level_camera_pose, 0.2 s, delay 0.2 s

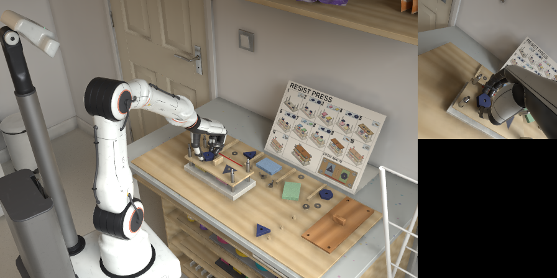R -64 1087 1515, 0 100 0, 72 0 69, 38, tips 22 37 176, 34 97 178, 9 96 178, -14 61 79, -31 59 72. Base. Camera 1185, -3 56 83, 100 5 0
R484772629500600500572500569038t500500500i500500500m500500500r500500500l500500500 B500500500

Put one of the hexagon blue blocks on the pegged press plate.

R484771629500600500572500569042t500498500i500502500m500502500l501500501
